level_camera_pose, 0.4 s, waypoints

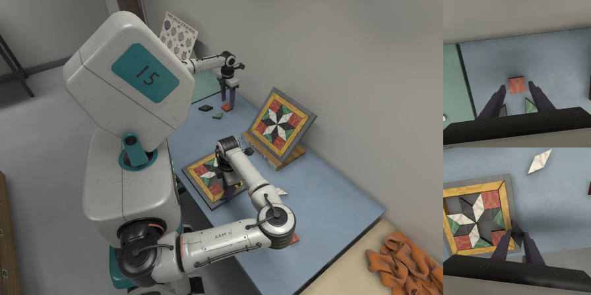R 8 858 547, 0 100 0, 32 0 -95, 33. L 16 881 1145, 0 100 0, 60 0 -80, 63. Camera 927, -2 74 67, 100 2 0
R502715387500600500532500405033 L504720536500600500560500420063

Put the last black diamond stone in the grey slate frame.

R490715404500600500552500414028 L504720536501600500560500420063
